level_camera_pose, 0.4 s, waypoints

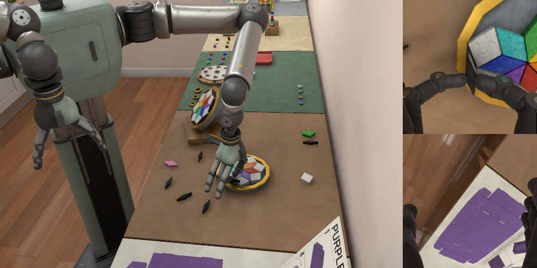R -354 523 712, 0 100 0, 87 0 50, 126, tips 0 -75 145, 23 74 147, 0 74 147, -23 74 147. L 35 805 899, -1 100 -2, 71 2 70, 8, tips 0 15 129, 23 -87 140, 0 -11 131, -23 -88 140. Base. Camera 851, -4 57 82, 100 8 0
R412631428500600500587500550126t500500500i500500500m500500500r500500500 L509701475499600498571502570008t500500500i500500500m500500500r500500500 B500500500

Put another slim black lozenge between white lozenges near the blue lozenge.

L509702475499600498570502572000t500498498m500504498
